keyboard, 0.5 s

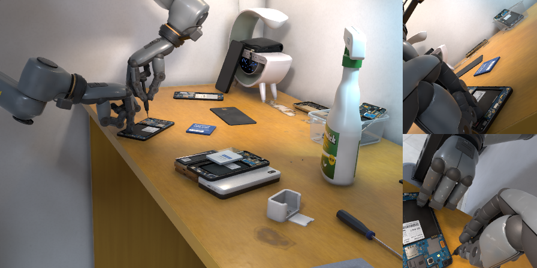R -118 312 1180, 0 100 0, -97 0 -22, 0, tips 17 38 123, 24 53 124, 6 56 124, -14 43 56. L -142 361 1089, 43 88 22, -77 48 -41, 0, tips 23 -44 81, 23 -39 120, 6 -44 75, -13 -40 67. Base. Camera 377, 1 32 95, 100 -4 0

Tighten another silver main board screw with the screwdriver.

R> a1 f3 w1
